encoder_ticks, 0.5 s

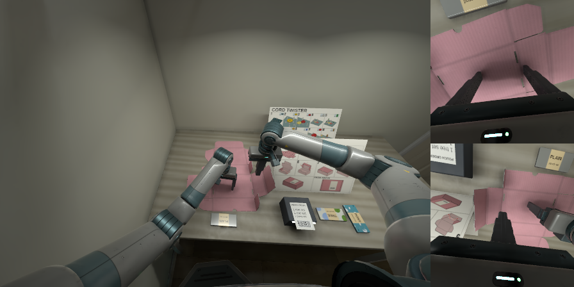R joints 51 46 -67 111 -117 93 -113, 530 -251 151, 0 0 -100, 14 99 0, 0. L joints 28 -10 -40 74 11 -101 29, 544 -79 15, 0 0 -100, 24 97 0, 110. Torso joints 882. Base. Camera 134 -9 806, 68 -6 -73, -9 -100 0
2634,2567,1284,3313,721,3108,765,0,2365,1936,1588,2895,2172,895,2373,110,882,0,0,2048

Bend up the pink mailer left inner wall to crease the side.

2626,2560,1291,3309,727,3087,764,0,2371,1978,1621,2994,2209,814,2375,110,881,0,0,2048
